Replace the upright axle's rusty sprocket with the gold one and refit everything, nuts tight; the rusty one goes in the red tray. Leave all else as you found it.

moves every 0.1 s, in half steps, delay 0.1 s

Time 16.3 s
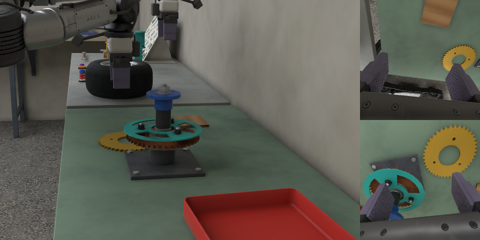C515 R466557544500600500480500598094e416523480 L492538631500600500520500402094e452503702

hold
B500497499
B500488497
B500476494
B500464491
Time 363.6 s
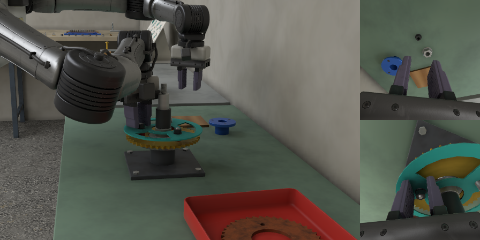C515 R479578524505600495575500566023e466538446 L510565572500600500405500531030e471512644

R495502492500412500500
R495500490498394500500e498472480
R497498490500390500500e496470476
R501500488500390500500e491476475
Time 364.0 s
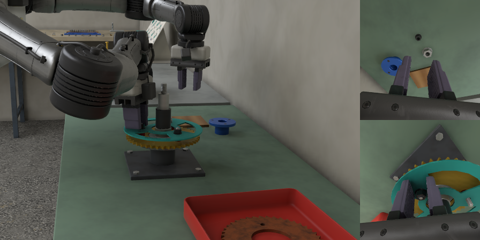C515 R478578523507600498519500598023e465533442 L510565572500600500405500531030e471512644

R503500488500390500500e492478479
R503500490500390500500e494474483
R505500491500390500500
R509500493500390500500
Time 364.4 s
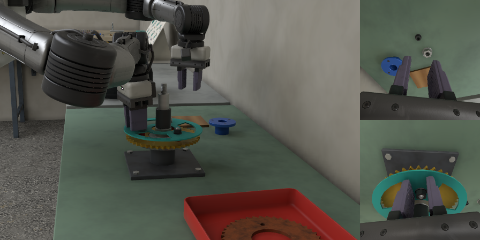C515 R479578520506600504440500580023e463528437 L510565572500600500405500531030e471512644

R510500495500398500484
R506500495500438500500
R502500498500478500500
hold
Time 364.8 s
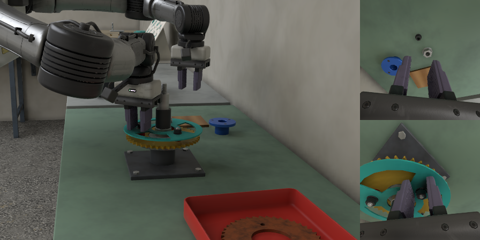C515 R480578519502600507405500533023e463526436 L510565572500600500405500531030e471512644

hold
hold
hold
hold
R496500504500548500500
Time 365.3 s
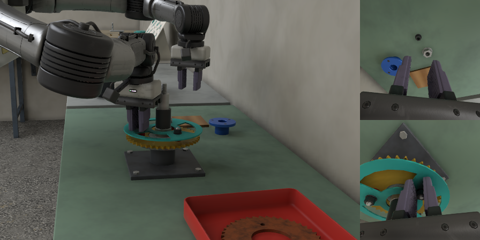C515 R480578519502600507405500532014e463526436 L510565572500600500405500531030e471512644

R493500507500594500500
R493500509500608500500e505514512
R493500511500610500500
R495500511500610500500
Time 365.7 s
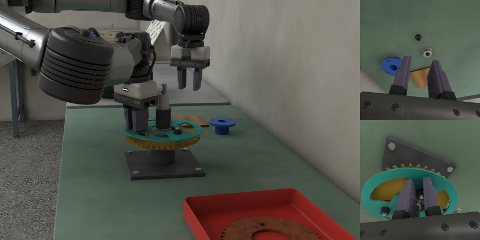C515 R479578520506600504445500583014e464530438 L510565572500600500405500531030e471513644

R497500512500610500500
R501500512500610500500
R503500512500612500500e509520525
R505500512500612500500e508518523
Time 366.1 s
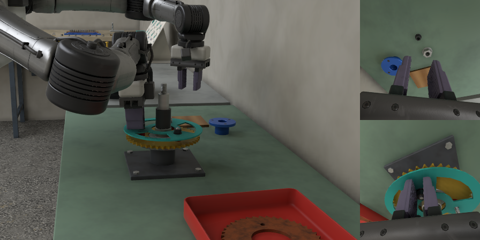C515 R478578523507600498525500597014e465535443 L509565572500600500405500531030e471512644

R507500509500602500510
R505500506500562500509
hold
R500498502500502500500
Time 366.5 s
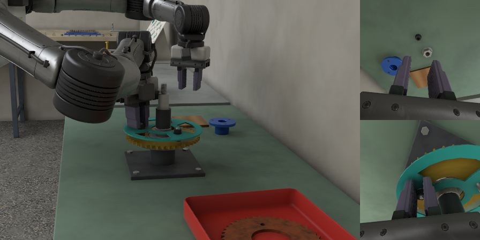C515 R479578524504600495575500566014e466538446 L510565572500600500405500531030e471512644

hold
R500500500500500500500
R500502498500492500500
R497502494500454500500
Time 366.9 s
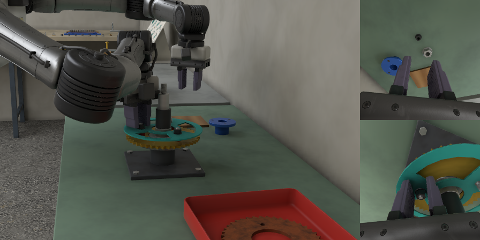C515 R479578524505600495575500566023e466538446 L510565572500600500405500531030e471512644

R495500492500412500500
R495498490500394500500
R497498488500390500500e494472477
R499500488500390500500e494470477
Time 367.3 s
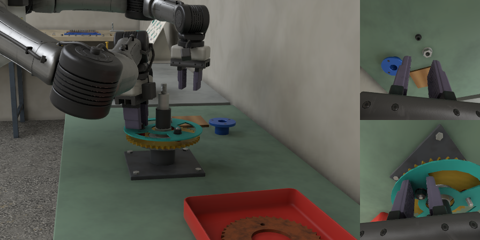C515 R478578523507600499519500598023e465534442 L510565572500600500405500531030e471512644

R503500490500392500500e494474479
R505500491500390500500e494478481
R505500491500390500500e494478484
R507500491500390500500
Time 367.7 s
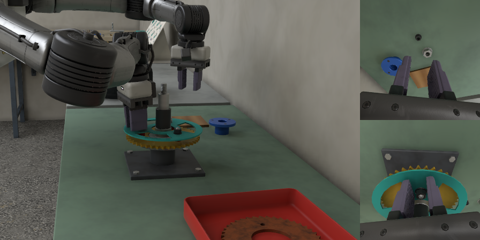C515 R479578520506600504440500580023e463528437 L510565572500600500405500531030e471512644

R509500493500398500484
R506500497500438500500
R502500500500478500500
R500500500500496500500
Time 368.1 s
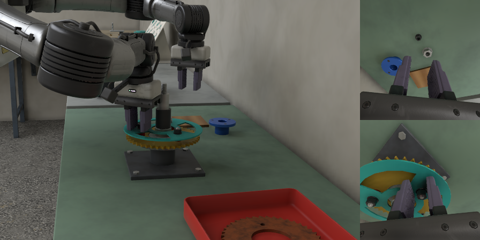C515 R480578519502600507406500533023e463526436 L510565572500600500405500531030e471512644

hold
hold
hold
hold
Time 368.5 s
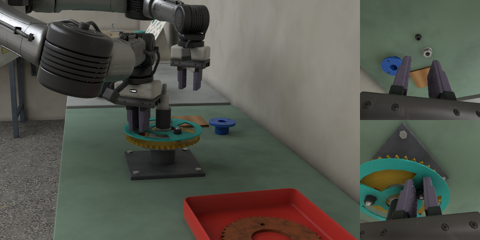C515 R480578519502600507405500532014e463526436 L510565572500600500405500531030e471512644

R500500500500508500500
R496500502500546500500
R492500505500588500500
R493500507500606500500e503518512
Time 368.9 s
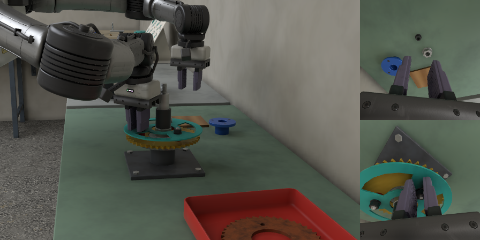C515 R480578520504600506422500562014e463528437 L510565572500600500405500531030e471512644

R493500509500610500500e508514515
R495500511500610500500
R497500512500610500500
R499500512500610500500
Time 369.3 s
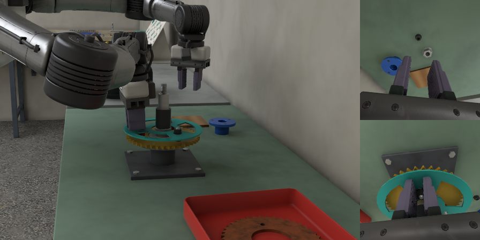C515 R478578522507600500494500600014e465533441 L510565572500600500405500531030e471512644

R501500512500610500500
R503500512500610500500e508520523
R505500510502602500510e506516519
R505500508502562500509
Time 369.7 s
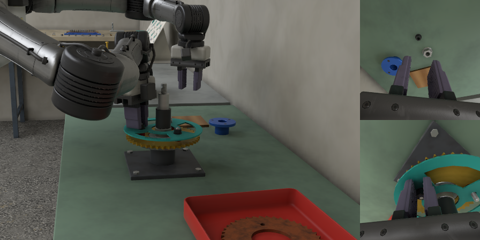C515 R479578524505600495569500573014e466538445 L510565572500600500405500531030e471512644

R500500504500522500500
R500500502
hold
hold
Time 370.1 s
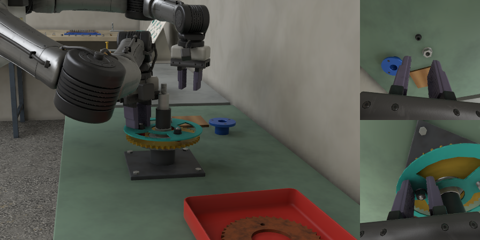C515 R479578524505600494576500566023e466538446 L510565572500600500405500531030e471512644

R500500498500492500500
R498500496500452500500
R495500492500410500500
R495498488500394500500
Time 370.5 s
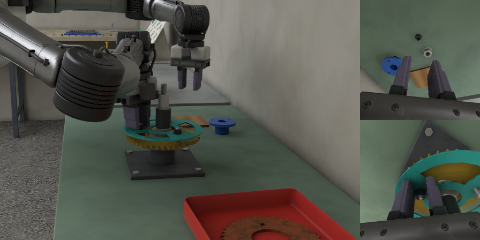C515 R479578524506600496548500588023e466536444 L510565572500600500405500531030e471512644

R497500488500390500500e494472477
R499500490500390500500e494470477
R501500490500390500500
R503500490500390500500
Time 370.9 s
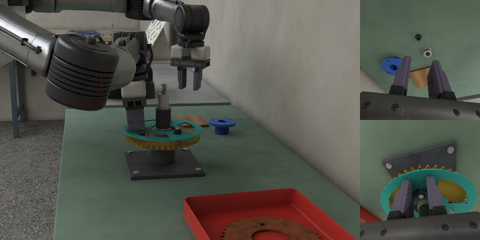C515 R479578521507600502467500595023e464531439 L510565572500600500405500531030e471512644

R507500489500390500500
R509500491498390500500
R510500495498398500484
R506500497500438500500
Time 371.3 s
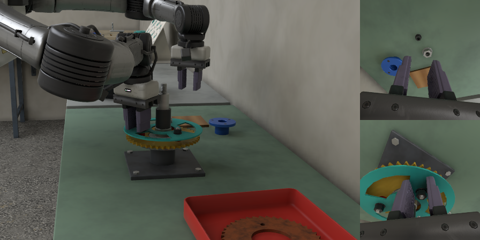C515 R480578519503600506409500541023e463527437 L510565572500600500405500531030e471512644

R502498500500478500500
R500500500500496500500
R500500500
hold
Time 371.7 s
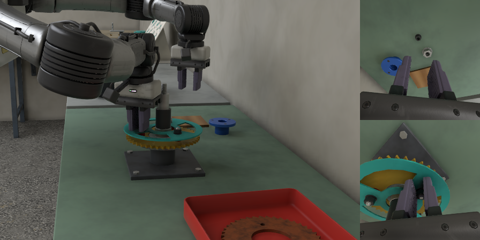C515 R480578519502600506405500532014e463527436 L510565572500600500405500531030e471512644

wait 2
R496500502500546500500e502500502
R492500505500594500500
R493500509500608500500
R493500509500610500500
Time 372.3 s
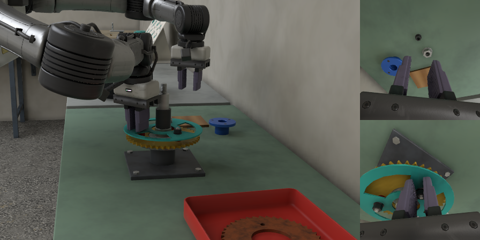C515 R479578520505600505429500570014e463529438 L510565572500600500405500531030e471512644

R495500511500610500500
R497500512500610500500e510518523
R499500512500608500500
R501500512500608500500
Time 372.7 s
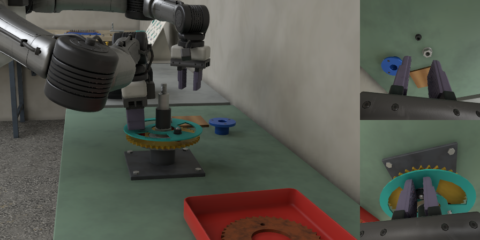C515 R478578522507600499505500600014e465534442 L510565572500600500405500531030e471512644

R505500512500610500500
R505500510502604500510
R505500506502562500509e503508514
R502500504500522500500
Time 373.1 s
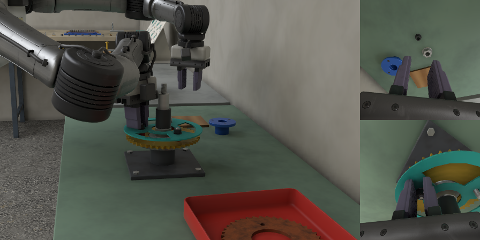C515 R479578524505600495573500569014e466538446 L510565572500600500405500531030e471512644

R500500502
R498500500500492500500
R495500494500452500500
R495500490500412500500
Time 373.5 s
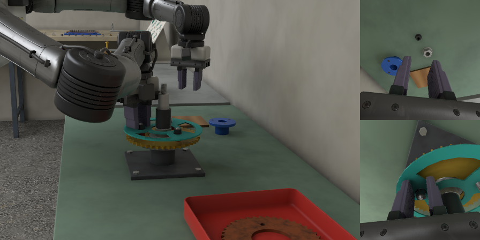C515 R479578524505600495571500571023e466537445 L510565572500600500405500531030e471512644

R497500490500394500500
R497500490500390500500
R499500490500390500500e494472477
R501500488500390500500e494470477
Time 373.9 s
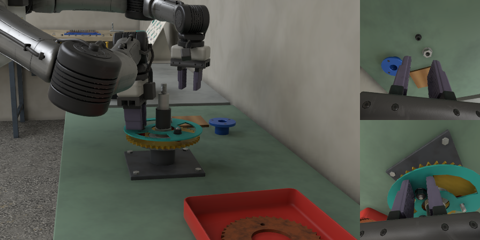C515 R478578522507600500498500600023e465532441 L510565572500600500405500531030e471512644

R505500489500390500500e494474481
R507500489500390500500
R509498493500390500500
R508500495500398500484
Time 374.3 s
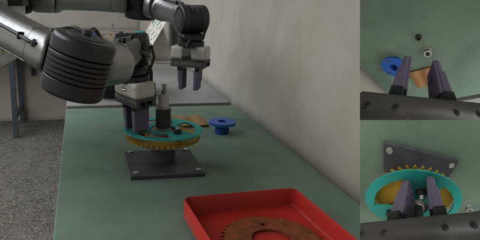C515 R479578520505600505425500566023e463527437 L510565572500600500405500531030e471512644

R506500497500436500500
R502500498
R500500500500496500500
hold
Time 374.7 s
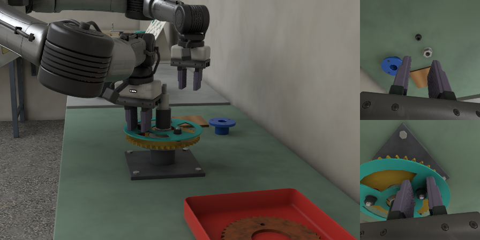C515 R480578519502600507405500532016e463526436 L510565572500600500405500531030e471512644

hold
R500500500500508500500
R496500502500548500500
R492500505500588500500e503508506
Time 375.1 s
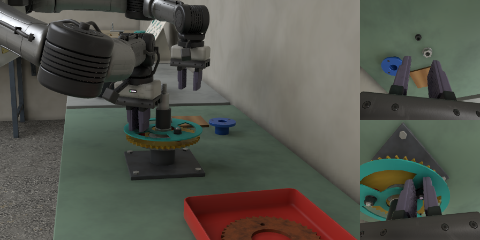C515 R480578519503600507408500539014e463527436 L510565572500600500405500531030e471512644

R493500507500606500500
R493500509500610500500
R495500511500610500500
R497500512500610500500
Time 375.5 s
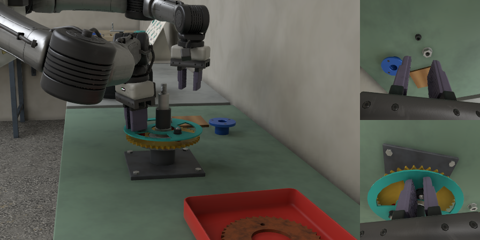C515 R479578521507600502464500593014e464531439 L510565572500600500405500531030e471512644

R499500512500610500500
R501500512500610500500e508520523
R505500512500608500500e508518521
R505500510502602500510e504522520
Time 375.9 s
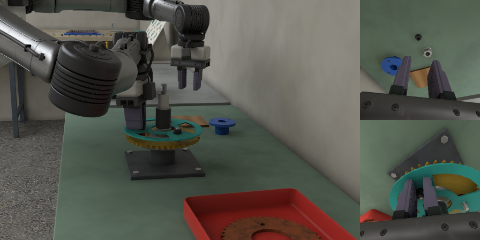C515 R479578523506600496545500589014e466536445 L510565572500600500405500531030e471512644

R505500508502564500509e503512512
R502500504500522500500e502502504
R500500502
R498500500500492500500
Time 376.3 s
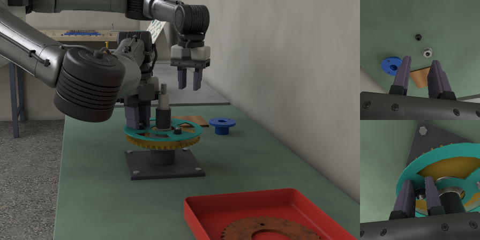C515 R479578524505600494576500565023e466538446 L510565572500600500405500531030e471512644

R498500496500460500500
R495500492500426500500
R495500490500412500500
R497500490500408500500
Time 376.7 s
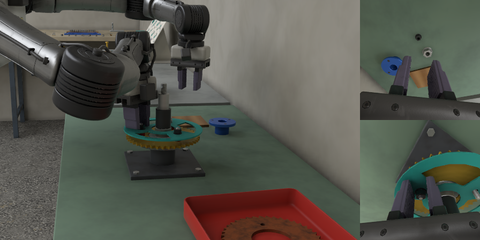C515 R479578523506600497546500589023e465535444 L510565572500600500405500531030e471512644

R499500492500408500500
R499500492500416500484e496476482
R499500494500448500500
R500500498500480500500
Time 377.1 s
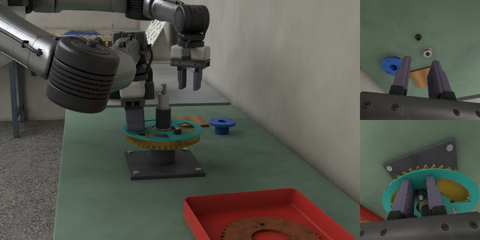C515 R478578521507600501484500599023e464531440 L510565572500600500405500531030e471512644

hold
hold
hold
R500500502500508500500
